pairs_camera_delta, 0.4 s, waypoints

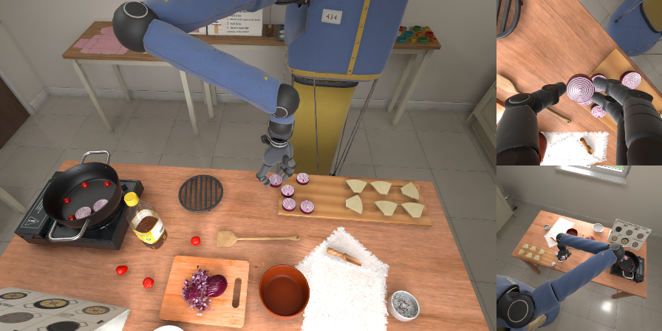R 98 46 1061, 0 66 75, 84 -40 36, 46, tips 0 -35 177, 15 33 178, -15 35 178. Base. Camera 970, -3 -64 -77

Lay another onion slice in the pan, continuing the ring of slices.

position x=-150 y=-17 z=-29 rotation rx=-0.7 ry=-2.1 rz=+1.0 grip=-15 thumb thumb_x=+0 thumb_y=+5 thumb_z=-1 index index_x=+0 index_y=-4 index_z=-1 middle middle_x=+0 middle_y=-5 middle_z=-1 | base forward=+0 left=+0 turn_left=+0.0
